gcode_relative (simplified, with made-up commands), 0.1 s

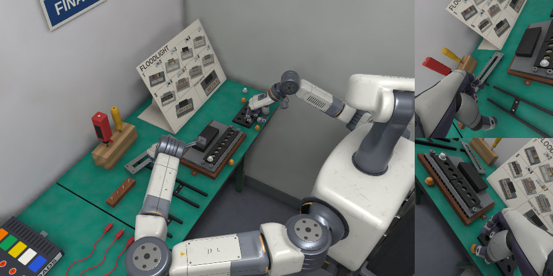R 532 -282 60, 0 0 -100, 83 56 0, 15, tips 15 26 125, 15 68 125, 7 44 74, -10 40 66, -21 39 59. L 579 167 143, 0 0 -100, -91 42 0, 44, tips 15 -6 124, 15 -87 125, 6 -43 75, -10 -40 66, -21 -39 59. Base. Camera -15 653 1068, 45 -52 -72, -75 -66 0

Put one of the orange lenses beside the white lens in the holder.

T1 G91 G1 X0.1 Y-3.6 Z-3.3 A0.0 B0.0 C0.4 S14.6
T2 G91 G1 X0.0 Y0.0 Z0.0 A0.0 B0.0 C0.0 S44.0
